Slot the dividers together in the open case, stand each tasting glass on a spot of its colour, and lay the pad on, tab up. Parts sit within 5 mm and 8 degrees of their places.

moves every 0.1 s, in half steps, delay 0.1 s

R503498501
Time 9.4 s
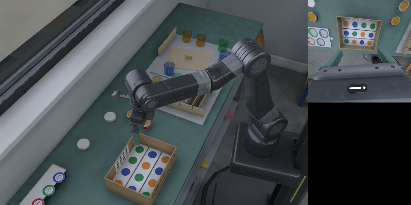C546 R484743445500600500528500596110e574677467

hold
R503500501
Re500488500
Re498480501
Re497476499
Re497476499
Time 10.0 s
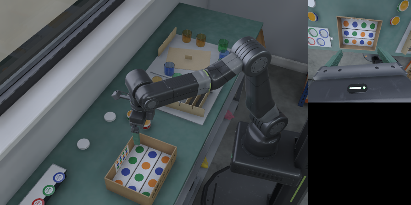C546 R484743445500600500528500596110e574675466

Re497472499
Re495468498
Re495464498
Re493462499
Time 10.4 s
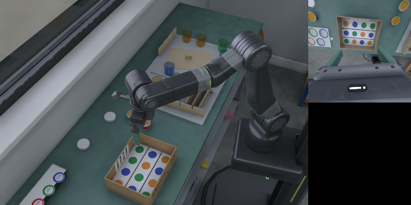C546 R484743445500600500528500596110e573669466

Re492462497
R503500503e492462497
Re492462497
Re490464496
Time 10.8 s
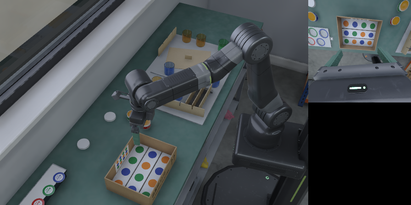C546 R484743445500600500528500596110e571661465

Re490464496
Re490464496
R503498501e490466496
Re490470496
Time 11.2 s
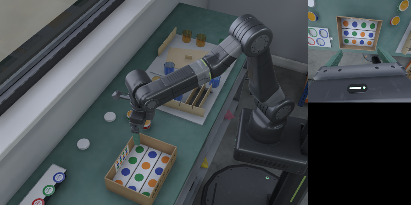C546 R485743445500600500528500596110e569653464

R503498501e490474496
Re492478497
R503496501e495482498
Re495484498
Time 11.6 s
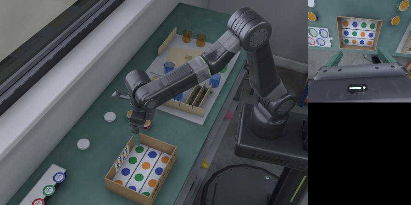C546 R484743445500600500528500596110e567647463

hold
hold
hold
hold
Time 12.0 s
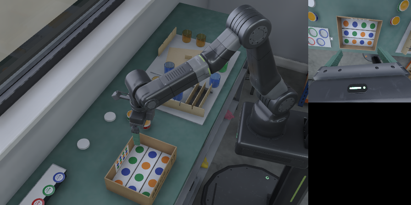C546 R484743445500600500528500596110e566645463

B500499500
B497492500
B492480500
B486466500
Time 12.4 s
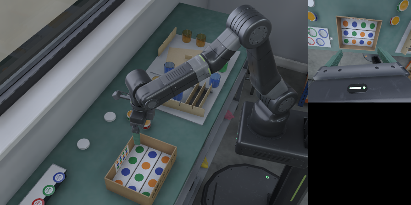C546 R485744446501600500528499596110e567645464

B482455499
R504496505 B479448499
B479446500
B480450500
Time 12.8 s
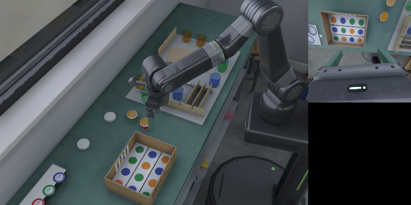C546 R499743465500600500529500596110e579645480

B483458500
B487469499
B493482500
hold
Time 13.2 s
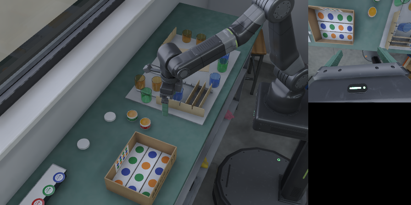C546 R511743479500600500529500596110e592645495

hold
hold
hold
hold
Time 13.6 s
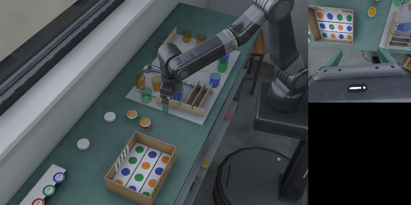C546 R510743479500600500529500596110e592645496

hold
hold
hold
R507506512500500500495
R514514524500502500480
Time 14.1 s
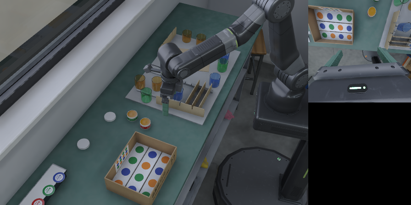C546 R511743479500600500529500596110e592645497

R525528546500504500500
R533542565500504500462
R539554579500506500500
R543558584500506500482
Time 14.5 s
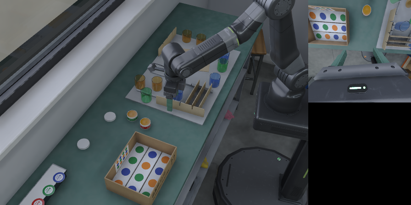C546 R515749488500600500531500595072e594644500

R543558586500506500500
R543558586501506502482
R543558586501508502500
R543558586500508500483
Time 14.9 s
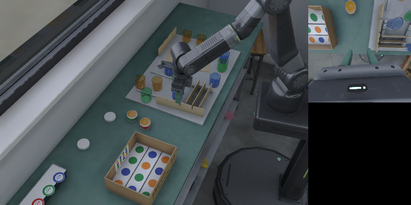C546 R524763506500600500535500594036e593643506

R543562584500506500500
R540566577500506500494
R530574559
R519578537
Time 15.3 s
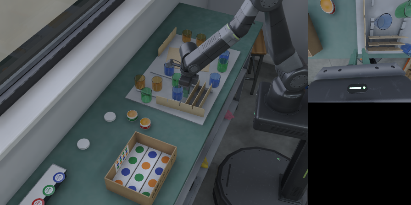C546 R533777524500600499540501592013e588645513

R509562518
R505538507503502501500
R503516501
R504504499500500500500
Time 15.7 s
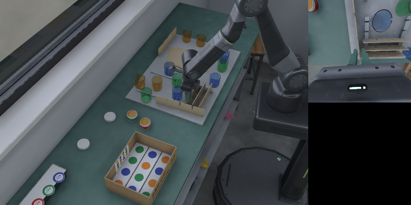C546 R535790529500600500541500591013e579651515

hold
hold
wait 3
R502496499
hold
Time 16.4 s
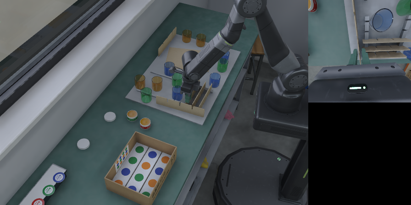C546 R535791529500600500541500591013e578651515

hold
hold
R502510499
R500522496500498500500
R500538496
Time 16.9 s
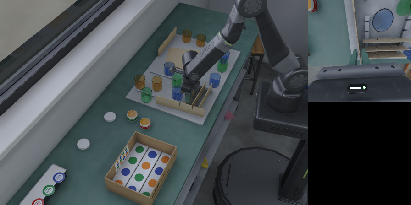C546 R535791529500600500541500591013e578652515

R499546498
R503542501
R503530501
R503514501
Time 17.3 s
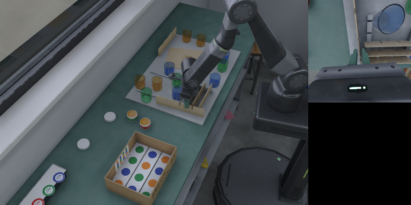C546 R535800528500600500540500592013e571657514

hold
R502498499
R502498499500498500487
hold
hold
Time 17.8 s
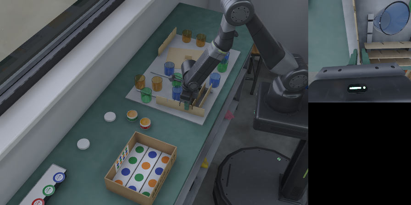C546 R535802528500600500540500592013e569659514

hold
hold
hold
hold
hold
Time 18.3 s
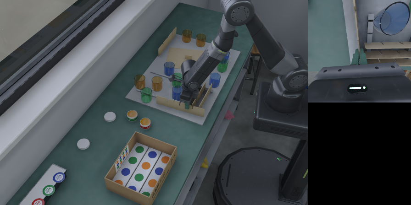C546 R535802528500600500539500592002e569659514

R503486501
R503470501
R503444501
R502422499
R499414496500498500500
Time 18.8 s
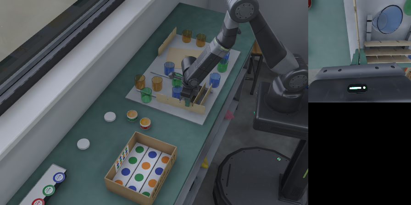C546 R535796528500600500539500592002e574654514

R494420490500494500500
R483444474500486500500
R473472461500478500500
R463490450500470500500
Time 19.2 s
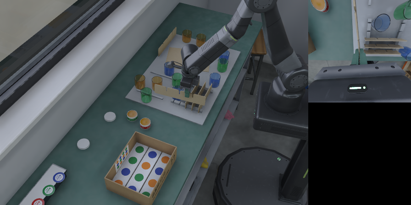C546 R533780526500600500534500594002e586646513

R455496443500464500500
R454500439500462500500
R456500438498462501500
R456500440498464501500
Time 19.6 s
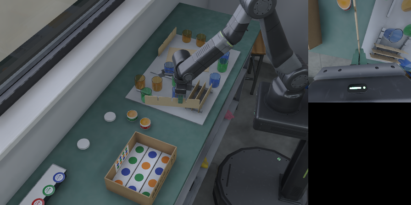C546 R523779514500600501510499600002e582649507

R456498440498464501500
R456498438500462500500
R454498439501462502500
R454500441499464503500
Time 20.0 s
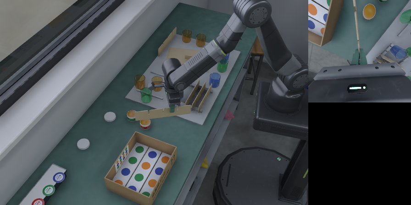C546 R513779500501600500481500598002e578653501

R456498440498464501500
R456498440500464500500
R456498440500462500500
R456498440498462501500
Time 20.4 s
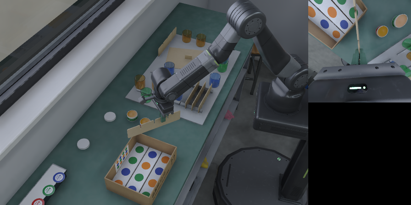C546 R503779487500600500455500589002e572659494

R454498441498464501500
R456498440500464500500
R456498440501462502500
R456498440499462503500
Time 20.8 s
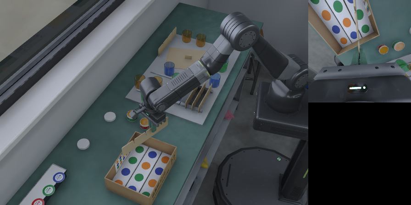C546 R492779473501600500432500573002e567667487

R457498442498464501500
R461500451498470501500
R468502459500474500500
R480506471500482500500
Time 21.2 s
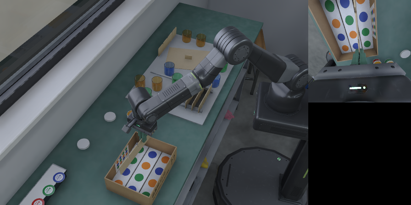C546 R483779461500600500415500552002e562676480

R490508485498490501500
R498504494
hold
R503498501501500502500
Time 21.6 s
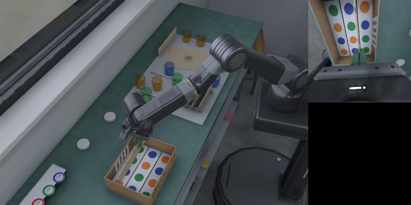C546 R479781457500600500410501544002e560681478

hold
hold
R502508499
R503522497
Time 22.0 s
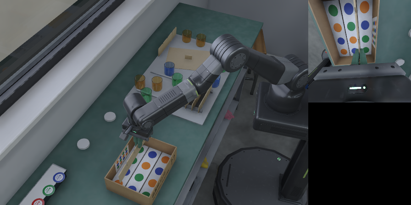C546 R479781457500600500410500544002e560680478

R503540497
R503552501
R503560501
R503560501
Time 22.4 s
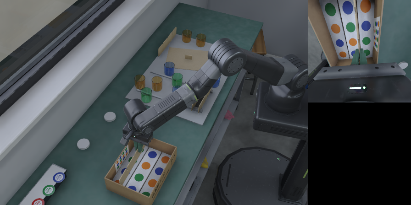C546 R479789456500600500410500544002e558685476

R503550501500500500500
R503536501
R503524501
R503516501
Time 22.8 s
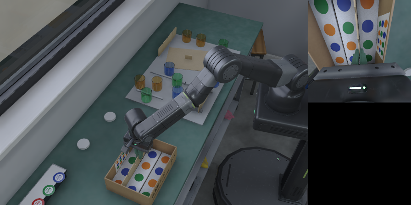C546 R479800456500600500410500544002e555691475

R503510503
R503506501
hold
hold
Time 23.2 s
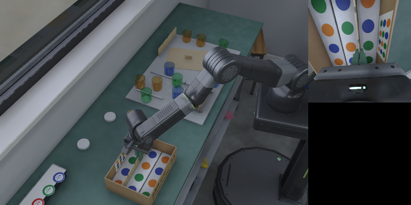C546 R479802456499600499410500544002e554692475

R503498501500500500500
hold
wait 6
R503498501500500500510
hold
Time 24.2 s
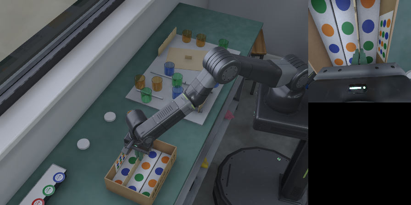C546 R479802456499600499410500544002e554691475

hold
hold
hold
hold
hold
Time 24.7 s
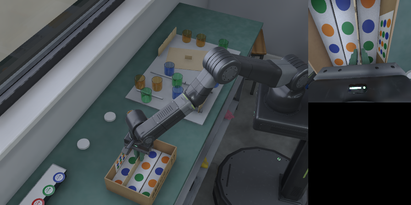C546 R479802456499600499410500544012e554691475

hold
hold
hold
R503496503502500499500
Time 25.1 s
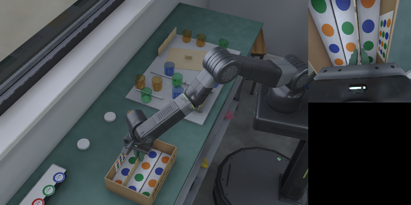C546 R479802456499600499410500544012e554691475

hold
R503498503
hold
hold
R501496502
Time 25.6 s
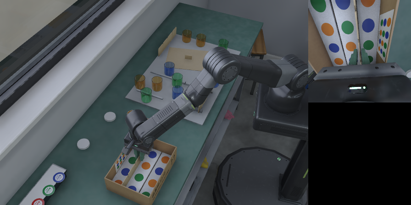C546 R480802456500600500410500544012e554691475

R500486500
R502472499
R502448499
R503428503
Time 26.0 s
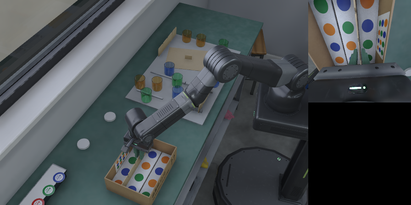C546 R479798456500600500410500544012e555690475

R505434513500504500500
R506454526502512499500
R508478546500520500500
R511492565500528500500
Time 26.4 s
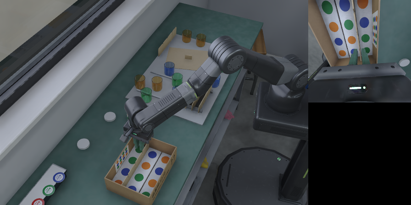C546 R480786460500600500413500550012e558683478

R514496576500534500500
R516498582500536500500
R516498586500538500500
R516498588500538500500
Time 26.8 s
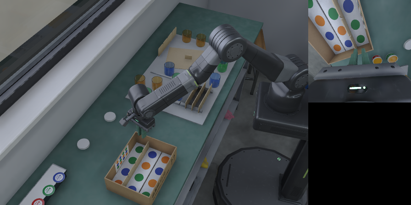C546 R483786477500600500429500570012e559676486

R516498586500538500500
R516498586500538500500
R516498586500538500500
R516498586500538500500
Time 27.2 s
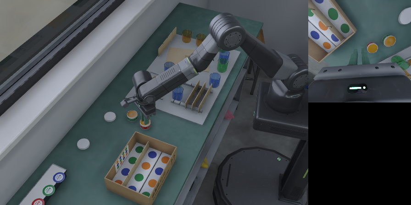C546 R486786495500600500452500588012e560672496

R516498586500536500500
R516498586502538499503
R516498586502538499500
R515498585500538500500
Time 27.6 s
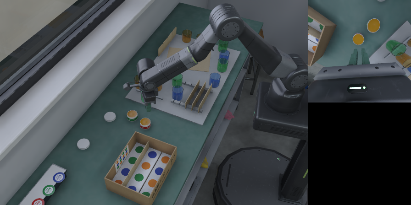C546 R489786514500600500479500598013e560669506

R516498586500538500500
R516498586500538500500
R516498586500538500500
R516498586500538500500
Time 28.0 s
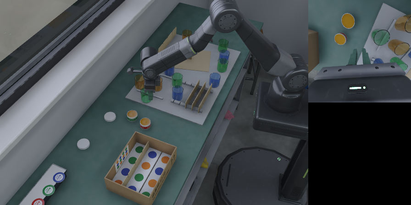C546 R492786533500600499508501600015e561667516

R516498586500536500500
R515498585502536499500
R515498585502538499500
R515500585500538500500
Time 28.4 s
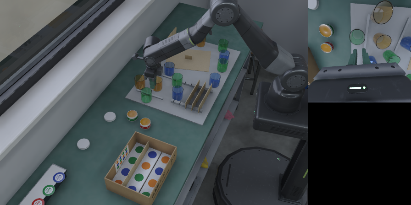C546 R495786551500600500535500594015e561667526

R516500586501538502500
R516498586501538502500
R517498584500538500500
R517498584502538499500
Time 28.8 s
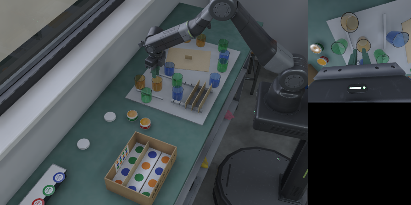C546 R498786570500600499561501579015e562668536

R515498585502538499500
R515498585500538500500
R515500585500538500500
R515498585500538500500
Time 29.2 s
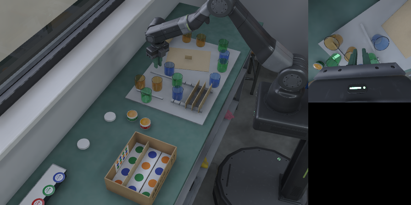C546 R501786589500600500581500559015e563671547

R515498585500538500500
R515498585502536499500
R515498585503536501500
R514500583501538502503
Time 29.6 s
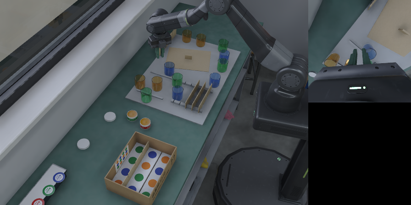C546 R504786608500600500594500534015e563675557

R515498585500538500500
R515498585500538500500
R514498583500538500500
R516498582502538499500
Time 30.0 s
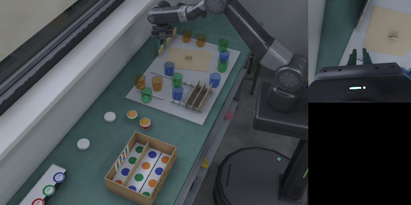C546 R507786626500600499600500505018e565682568

R516498582502538499500
R514498583501538502500
R514500583501538502500
R515500580502536499500
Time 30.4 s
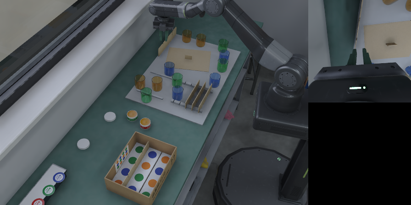C546 R510786645500600499597500476018e566691578

R513504570502532499500
R510508556500526500500
R508516536501516502500
R504520516501508502500
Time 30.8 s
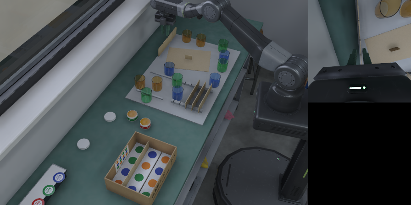C546 R513788660500600499589499455018e566704587

R501512504
hold
hold
hold
hold
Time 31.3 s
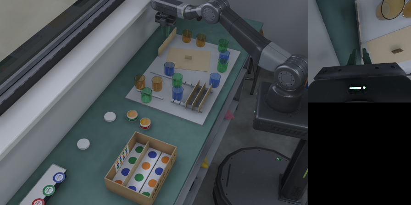C546 R513790661500600500588500453018e566708589

R502498495
R501498493
R500496494
hold
R501498497
